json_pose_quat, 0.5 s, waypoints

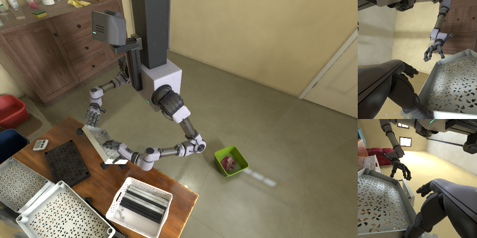R 395 -145 550, 73 59 -35, -23 69 68, 96, tips 15 -13 123, 26 106 124, 5 106 125, -16 106 122, -39 101 104. L 378 108 550, 80 -49 -35, 13 71 -69, 96, tips 15 13 123, 26 -105 124, 5 -106 125, -16 -106 122, -40 -102 103. Base. Camera 411 672 1426, -45 -46 -76, -78 63 8
{"right": {"position": [0.395, -0.145, 0.550], "rotation": [0.417, 0.059, 0.820, 0.387], "gripper": 0.096, "thumb": [0.015, -0.013, 0.123], "index": [0.026, 0.106, 0.124], "middle": [0.005, 0.106, 0.125], "ring": [-0.016, 0.106, 0.122], "little": [-0.039, 0.101, 0.104]}, "left": {"position": [0.378, 0.108, 0.550], "rotation": [0.442, -0.114, 0.813, -0.362], "gripper": 0.096, "thumb": [0.015, 0.013, 0.123], "index": [0.026, -0.105, 0.124], "middle": [0.005, -0.106, 0.125], "ring": [-0.016, -0.106, 0.122], "little": [-0.040, -0.102, 0.103]}, "base": [0.000, 0.000, 0.000]}

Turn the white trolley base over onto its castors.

{"right": {"position": [0.390, -0.129, 0.572], "rotation": [0.496, 0.022, 0.769, 0.403], "gripper": 0.091, "thumb": [0.017, -0.003, 0.126], "index": [0.026, 0.105, 0.125], "little": [-0.040, 0.102, 0.103]}, "left": {"position": [0.374, 0.111, 0.571], "rotation": [0.520, -0.076, 0.766, -0.369], "gripper": 0.091, "thumb": [0.017, 0.004, 0.126]}}
